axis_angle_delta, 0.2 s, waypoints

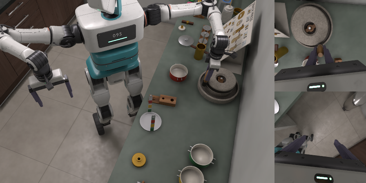R 346 -371 269, 0 0 -100, 0 -100 0, 128. L 406 432 140, 0 -1 -100, 86 -50 0, 26. Base. Camera 1059 -252 1197, -54 21 -81, 37 93 0

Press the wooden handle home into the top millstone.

right position: 0.0 0.0 0.0
left position: -0.1 0.0 0.5; rotation: 0.94 -0.34 -0.01 0.4; gripper: 0.0
base: 0.0 0.0 0.0
